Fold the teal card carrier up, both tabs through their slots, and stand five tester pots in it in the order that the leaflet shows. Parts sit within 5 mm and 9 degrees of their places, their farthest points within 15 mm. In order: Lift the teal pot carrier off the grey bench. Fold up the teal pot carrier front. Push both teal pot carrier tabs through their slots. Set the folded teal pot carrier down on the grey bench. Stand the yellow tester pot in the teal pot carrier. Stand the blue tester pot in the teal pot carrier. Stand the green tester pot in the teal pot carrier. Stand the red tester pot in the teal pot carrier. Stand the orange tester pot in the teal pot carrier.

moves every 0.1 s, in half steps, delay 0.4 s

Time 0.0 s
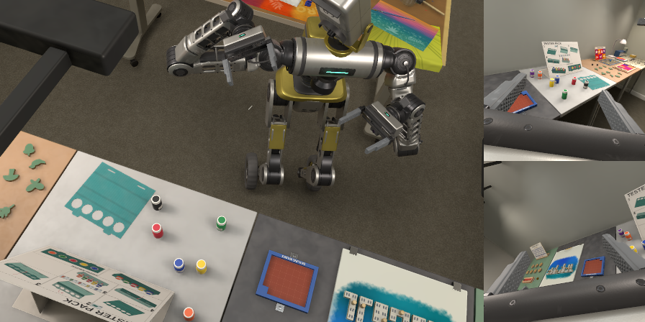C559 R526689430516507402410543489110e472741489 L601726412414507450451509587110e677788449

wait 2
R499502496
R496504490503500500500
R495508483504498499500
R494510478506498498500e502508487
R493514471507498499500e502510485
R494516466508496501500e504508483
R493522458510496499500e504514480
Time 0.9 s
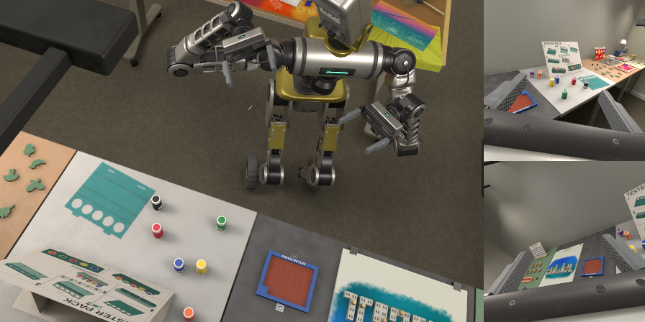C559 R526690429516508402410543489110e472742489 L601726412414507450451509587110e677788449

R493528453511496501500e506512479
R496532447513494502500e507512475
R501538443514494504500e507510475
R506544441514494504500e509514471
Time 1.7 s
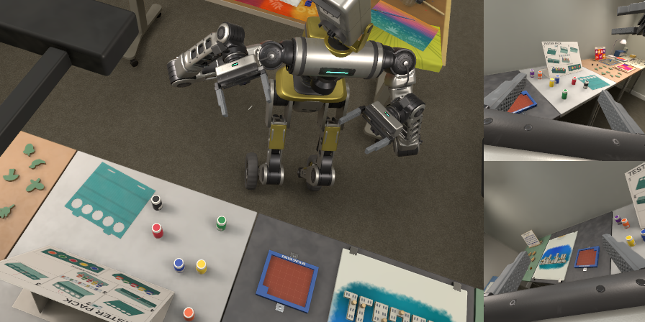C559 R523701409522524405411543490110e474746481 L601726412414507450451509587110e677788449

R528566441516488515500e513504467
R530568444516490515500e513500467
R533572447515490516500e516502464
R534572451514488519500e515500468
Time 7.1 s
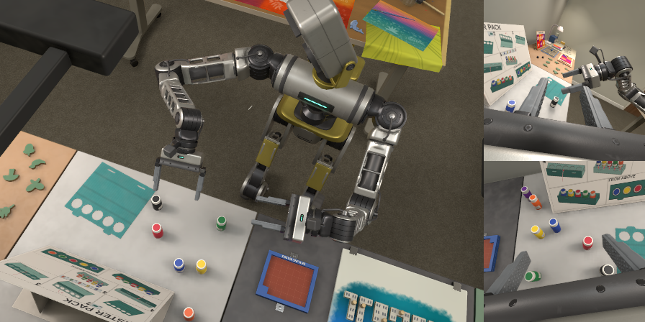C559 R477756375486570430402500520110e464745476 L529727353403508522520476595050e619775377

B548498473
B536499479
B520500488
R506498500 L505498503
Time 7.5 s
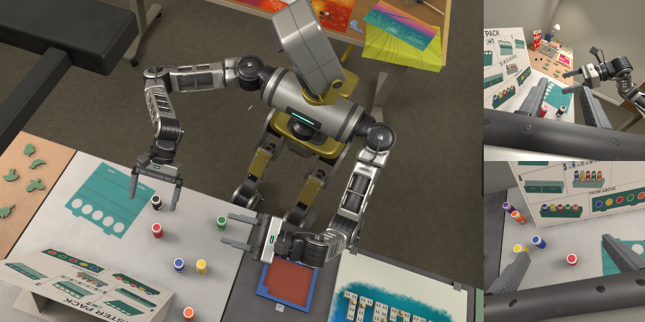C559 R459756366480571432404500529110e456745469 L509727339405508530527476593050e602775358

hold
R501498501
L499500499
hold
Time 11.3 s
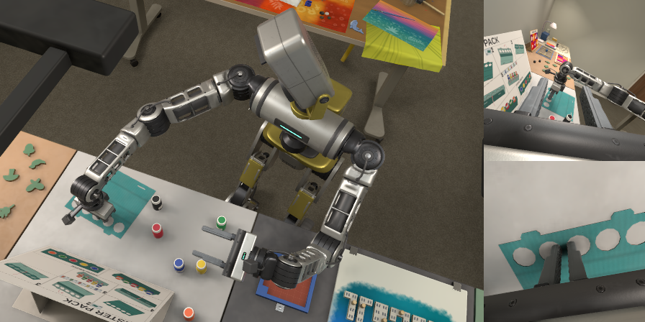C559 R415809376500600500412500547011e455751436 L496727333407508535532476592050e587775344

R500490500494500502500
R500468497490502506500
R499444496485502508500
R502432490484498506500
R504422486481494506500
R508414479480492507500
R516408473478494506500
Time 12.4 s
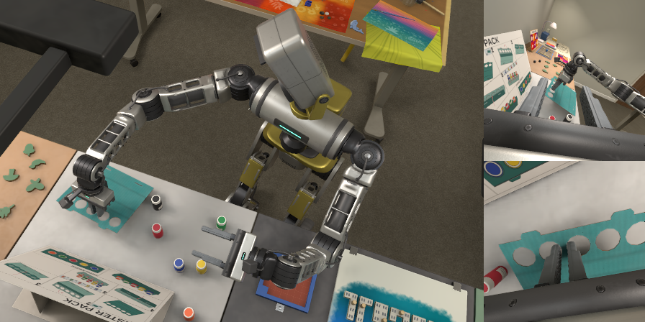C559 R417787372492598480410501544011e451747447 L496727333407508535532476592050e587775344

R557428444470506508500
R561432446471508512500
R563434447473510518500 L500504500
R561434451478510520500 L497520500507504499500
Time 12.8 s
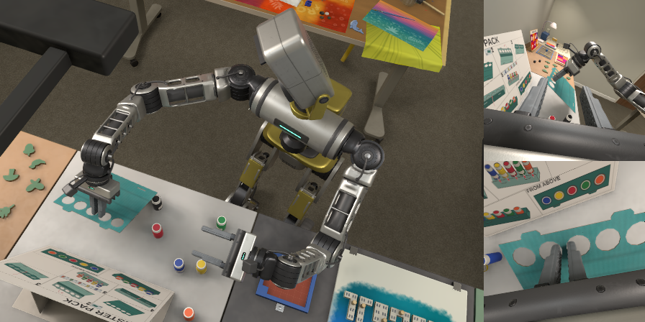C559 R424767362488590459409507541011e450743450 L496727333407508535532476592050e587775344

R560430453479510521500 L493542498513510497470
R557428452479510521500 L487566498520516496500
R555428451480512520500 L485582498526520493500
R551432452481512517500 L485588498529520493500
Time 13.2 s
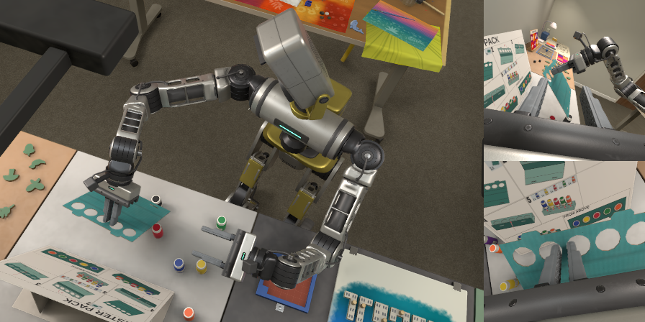C559 R438752351475578442411505545011e450741448 L496728333407508535532476591050e587775344

R547438453479510513500 L487582498527520495500
R536452465484508509500 L489564499522516494500
R523466477488504505500 L493544498513510497500
R511482488494502502500 L497522500506504498500
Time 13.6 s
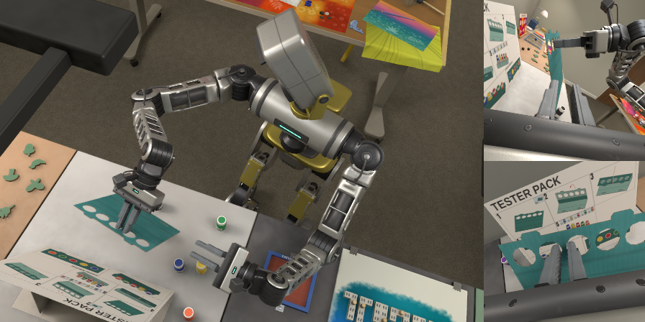C559 R450736340459563434415499552011e453736438 L493743332412505548542460581020e587779347

hold
hold
hold
R500500500 L500500500
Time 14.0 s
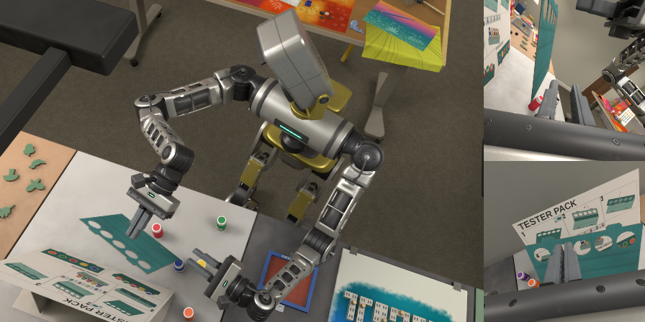C559 R457727333452553430418500557003e457732430 L491756332418500557548447570020e584780349

hold
R497516497501500499500
R493536495503498497526
R488562492507496496500
R485582492509494495500
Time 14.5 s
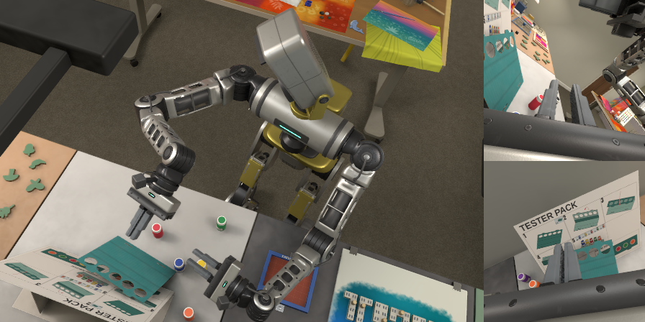C559 R457727333452553430418500557003e457732429 L491756332418500557548447570020e584780349

R484594491509494495500
R482598489510494494500
R481600488510494494500
R481600488510494494500
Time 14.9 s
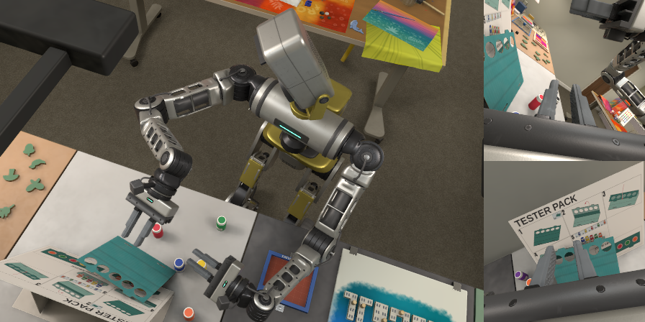C559 R456732332453555431417500556028e457735430 L491756332417500556548447570020e584780349

R480592483509494495500
R482582476507496496500
R483560475504498496500
R486538478
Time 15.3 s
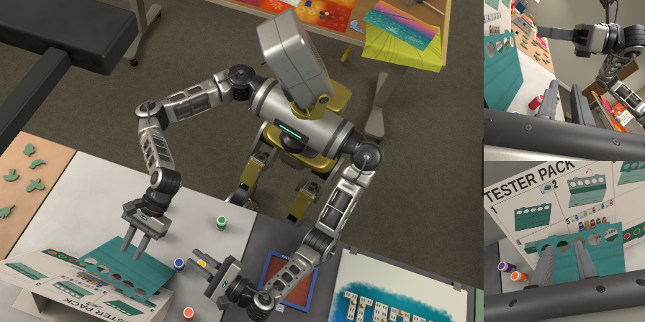C559 R452752330459562433415500552029e456744432 L491756332417500556548447570020e584780349

R491518487
R496506496
hold
hold
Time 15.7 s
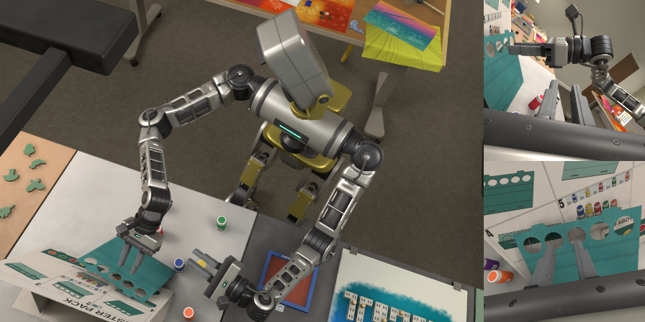C559 R447773325464568436413500549029e458750430 L491756332417500556548447570020e584780349

R496510490
R490520480503500500500
R489524475504500499500
R490520480
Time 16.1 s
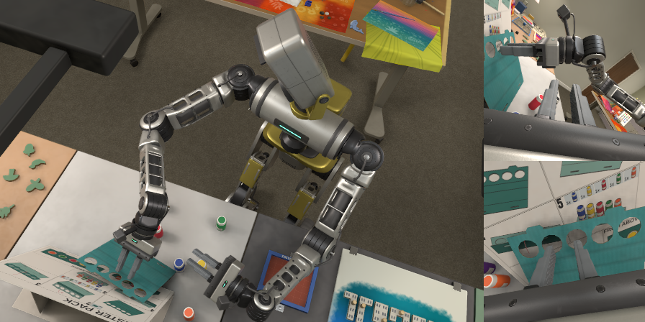C559 R446775323464568436413500549029e459751429 L491756332417500556548447570020e584780349

R494512490
R497504497
hold
R500500500500500500479
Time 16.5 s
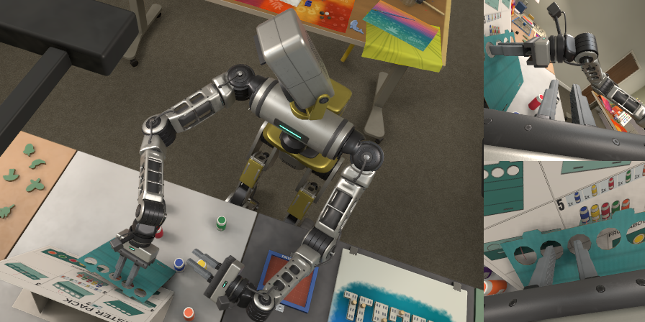C559 R445779320465569437413500549029e461752425 L491756332417500556548447570020e584780349

hold
hold
hold
hold
R500500500500500500496
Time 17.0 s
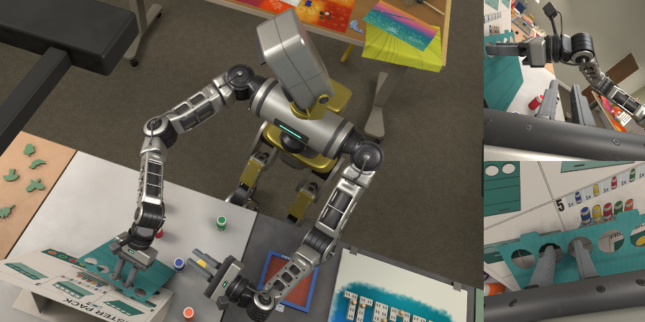C559 R444780318465569437413500549028e462752424 L491756332417500556548447570020e584780349

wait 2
R496480501499502501500
R494460502496502501500
R493442504494502502500
R494432508494502505500
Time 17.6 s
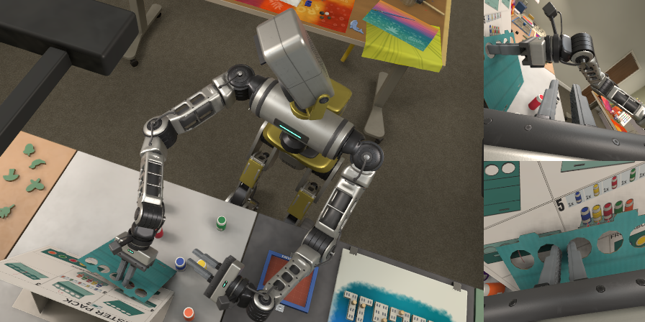C559 R444780318465569437413500549012e462752424 L491756332417500556548447570020e584780349

R502422511494504505500
R513420518493504504500
R524416524491504505500
R531414529491504505500
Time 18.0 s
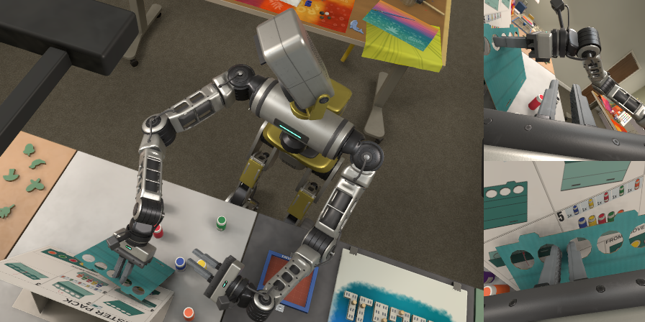C559 R443775319464568436413500550012e461749425 L491756332417500556548447570020e584780349

R534414529491504505500
R534414529491504505500
R532418527494506505500
R528428526494504505500e499464501
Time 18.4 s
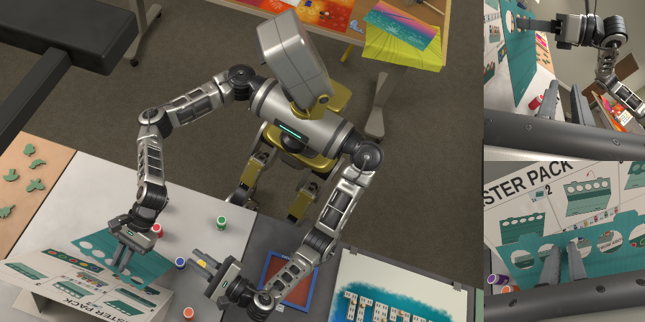C559 R444758322459563434415500552012e458744427 L491756332417500557548447570020e584780349

R522444518494502502500e498470504
R513464512496502501500
R507484505
hold
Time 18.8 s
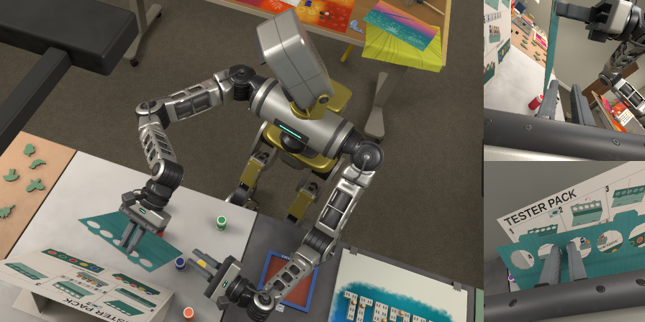C559 R452737329454556431417500556012e457737429 L491756332418500557548447570020e584780349

hold
R500500500
L497500503
L484500515501500499500
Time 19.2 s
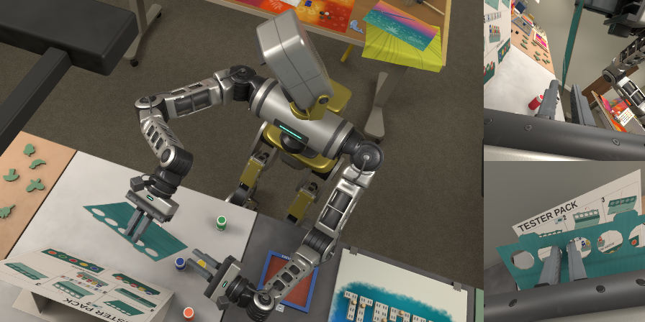C559 R456728332452553430418500557012e457732429 L491756332418500557548447570020e584780349

L467500526504500496492
L453500534
L445500538
L448500535
L459500529
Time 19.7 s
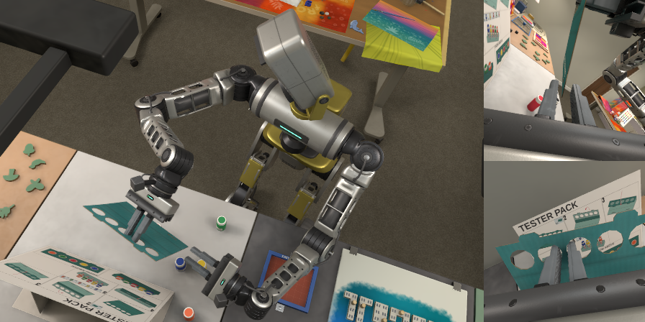C559 R456728332452553430418500557012e457732429 L489756334417500556547446570019e583780350

L476500516
hold
L500500500
L500500500500500500488
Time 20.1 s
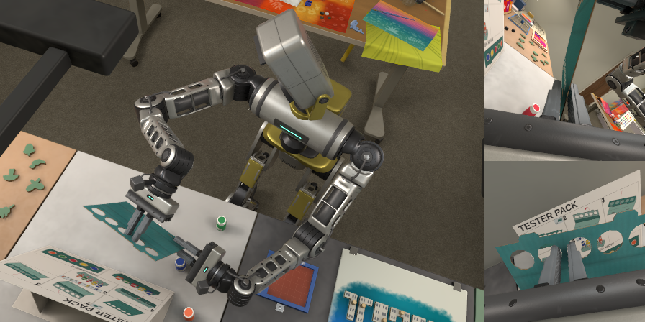C559 R456728332452553430418500557012e457732429 L478756342418500557547445569012e577779353

L500500500
hold
hold
hold
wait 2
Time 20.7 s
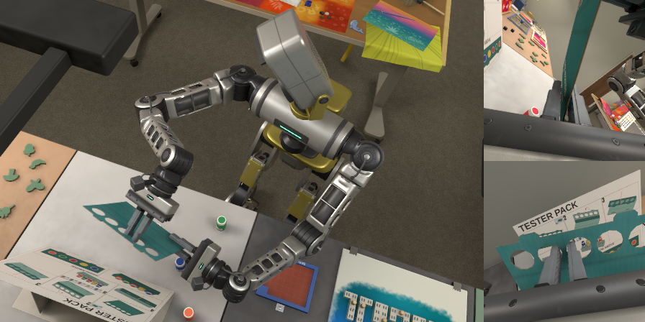C559 R456728332452553430418500557012e457732429 L476756343418500557547445569012e576778354

hold
R500500500500500500517
hold
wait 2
R505496506
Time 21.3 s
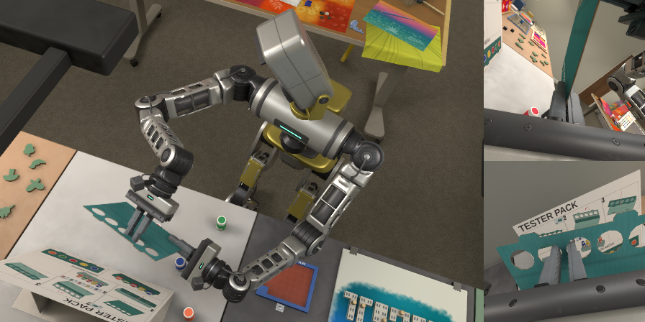C559 R456728332452553430418500557012e457732429 L476756343418500557547445569001e576778354

R513486518501500499500
R521466532503500497500
R527446540504500499500
R531434544506500498500 L500500500494500505500
R534430547506500495500 L500500500482500513500
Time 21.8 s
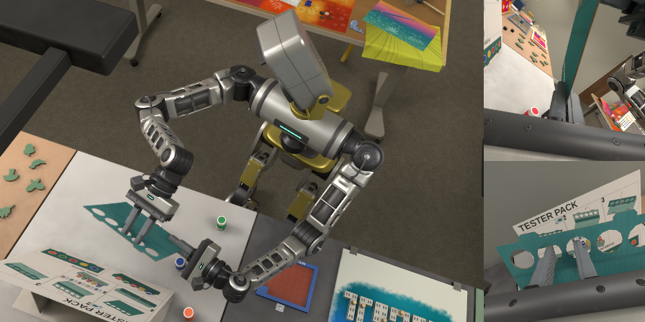C559 R456728332452553430418500557029e457732429 L476756343418500557547445569001e576778354

R539440556506500495500 L500500500468500521500
R546454567507500496500e500456518 L500500500453500531500
R548476575507500496500e493450538 L500500500439500540500
R551500578506500495500e490450555 L500500500431500548500
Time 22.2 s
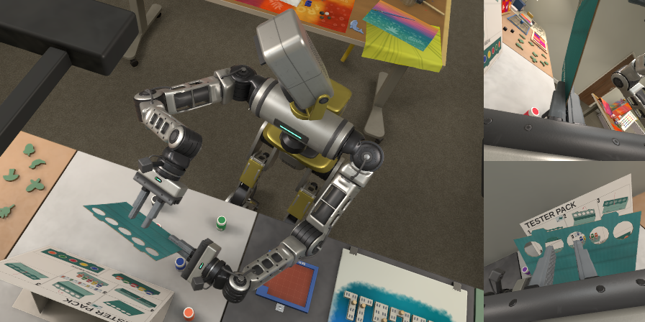C559 R462717341453556432418500557029e457726430 L476756343418500557548447570001e576778354

R552520577506500495500e491454562 L500500500423500552500
R551534575509500495500e493460562 L500500500422500553500
R548546572512500492500e498462558 L500498500422502553500
R546558567516500488500e499472547 L500500500420500552500
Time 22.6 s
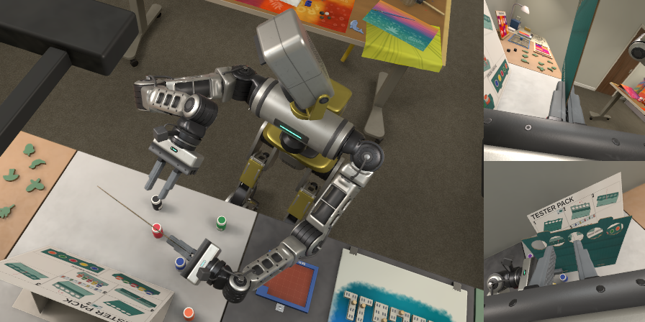C559 R472707355455560434417500557029e457716434 L476756343417500556556484582001e575778354

R543568561521500484500e499482538 L500500500420500555500
R538578555524500484500e497496524 L500502500420500555500
R529584541522500486503 L500500500426500549500
R516592524519500486500 L500500500432500544500
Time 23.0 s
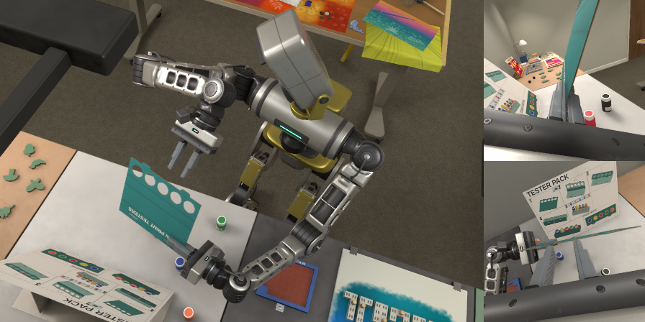C559 R483713371457566438418500557029e456707448 L476756343418500557549552570001e575778354

R503594503518500487500 L500502500445500535500
R492586488513500491500 L500500500462502526500
R488568481509500495500 L500500500476502516500
R488546484504498496500 L500500500490500506500
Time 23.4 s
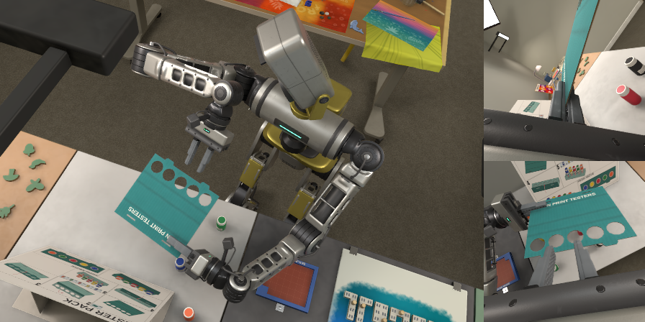C559 R490727382464577448418500557029e455706453 L476756343417500556522592532001e575779355

R494526490503500497500
R496510496
hold
hold
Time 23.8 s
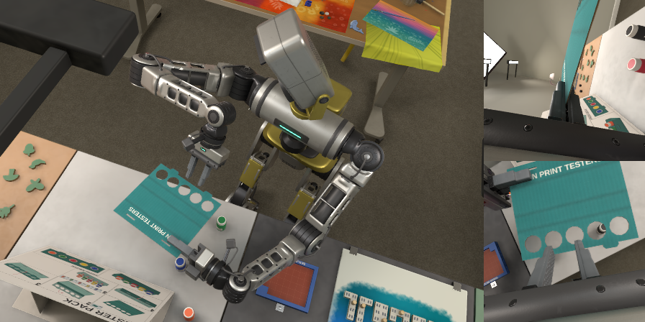C559 R491747382470585457418500557032e452715451 L476756343418501557498600496001e575778354

hold
R498512494497500500500
R495526488496500501500
R492536485496500501500
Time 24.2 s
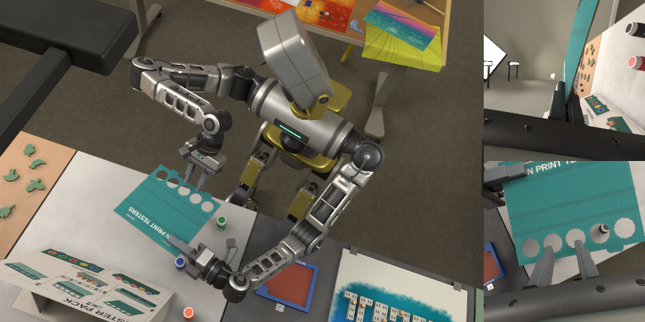C559 R489752380472587459418500557032e452717450 L476756343418501557497600494001e575778355

R490538482e496514501
R490536482497500500500
R491530484
R495518491
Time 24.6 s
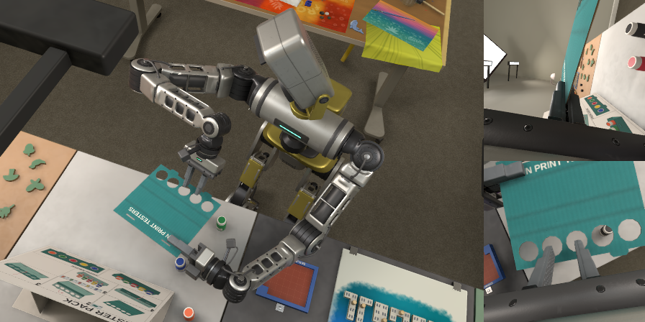C559 R488755379471586457418501557032e451718450 L476756343418501557497600494001e575778355

hold
hold
R500498500500500500476
hold
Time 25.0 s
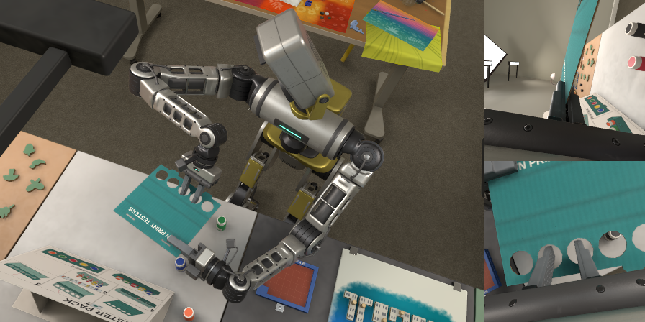C559 R486762375471585456418502557032e451722450 L476756343418501557497600494001e575778355

hold
R500500500
hold
hold
R500492500 L500500500512500492500e495502507
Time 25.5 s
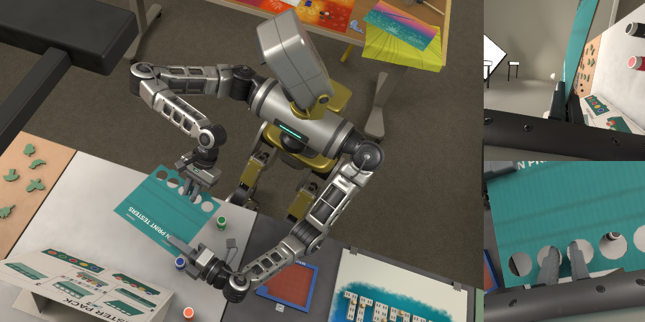C559 R486763375471585456418502557015e451722450 L476756343418501557497600494001e575778355

R500480500 L500500500528500483500
R500468500 L500500500544500471500
R497458497 L500500500556500461500
R494448490 L500498500569500452500
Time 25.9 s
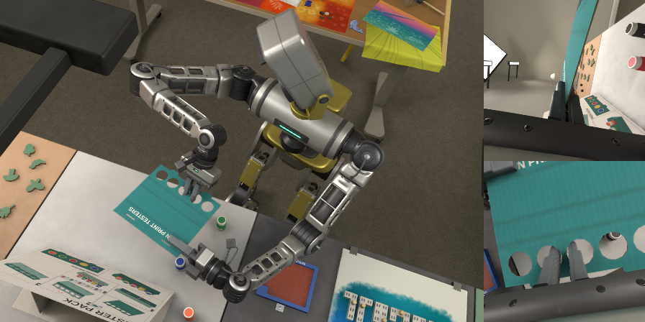C559 R486763375472585456418502557014e451722450 L476756343418501557498600495001e575778355

R490442482 L500500500580498445500
R484442476 L500500500584498444500
R481448469 L500500500584500444500e498502504
R477456465 L500500500586500443500
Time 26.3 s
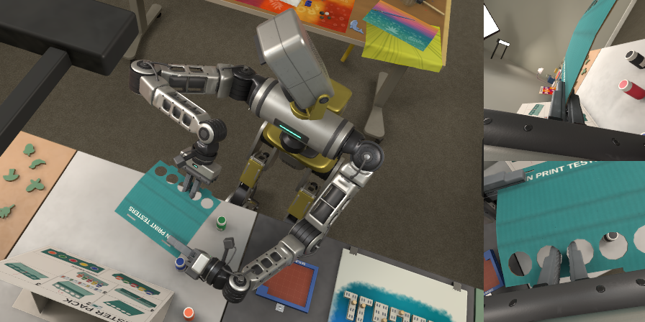C559 R486756375472585456418502557014e451719450 L476756343418501557517595524001e574778355

R473462460 L500500500586498443500
R470470457 L500500500584498441500
R470478454 L500500500586500443500
R469486453 L499500499586500443500e500498500
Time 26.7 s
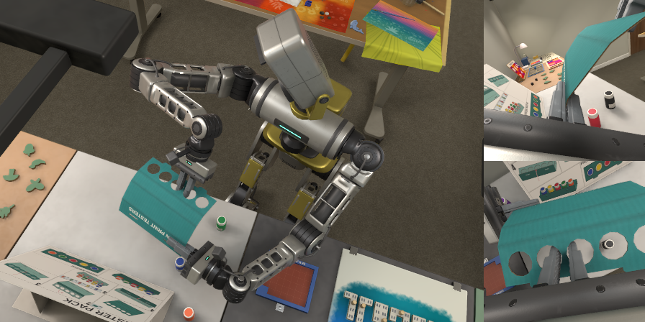C559 R483744370472585456418502557014e453715447 L476756343418500557549551571001e575778354

R468494451 L499500499586498443500
R467502454 L499498501583498443500
R469510456 L499500501583500443500
R473518457e508502479 L500500500586500443500e499502501
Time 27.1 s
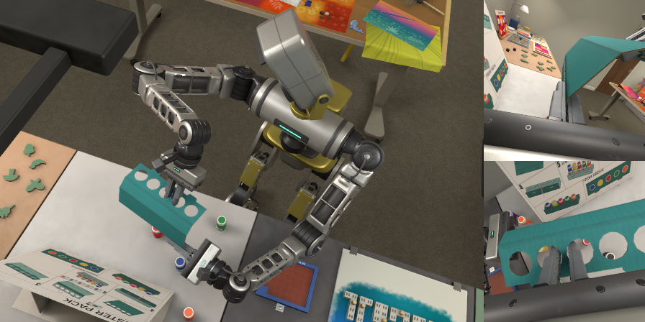C559 R476737361472585456418502557013e455713443 L476756343418500557555476580001e576778354

R474524459 L500500500586498443500
R477528465 L499500501584498441500
R479534470 L499500501584498441500
R483538475 L500502500584498441500
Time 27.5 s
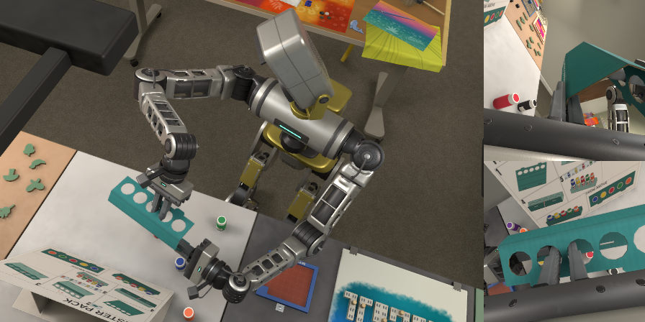C559 R469738350472585456418502557013e457714437 L476756343418500557526411538001e576778353

R487540479 L500502500583498443500e501500501
R490538485 L499500499575498449500
R493534493 L497500500565498456500
R496526496 L499500499550500466500
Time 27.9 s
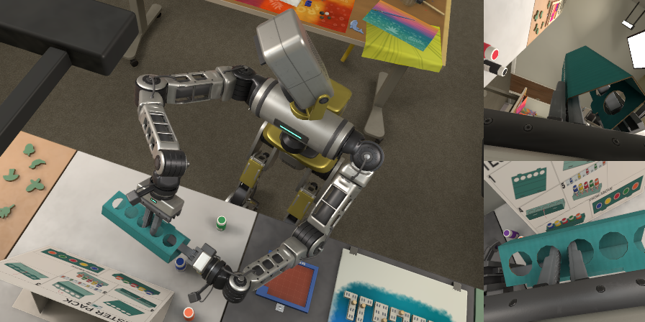C559 R463745342472585456417502556013e458716433 L476756343418500557483404476001e576778353

R500518497 L500500500534500475500
L500500500519498486500
R500502500
hold
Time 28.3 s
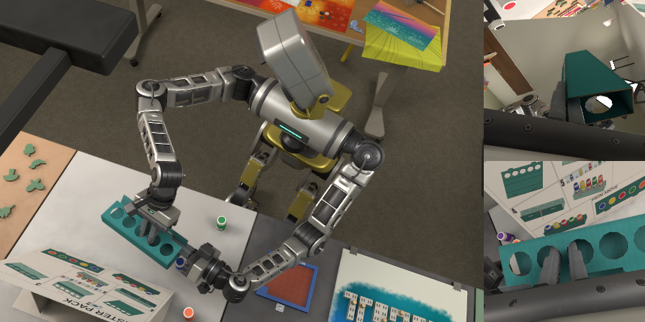C559 R462753339472585456417502556013e457720432 L476756343418500557454440434001e577778353

hold
hold
R503500503 L499500501512500492500
R502500506 L499500501521500484500
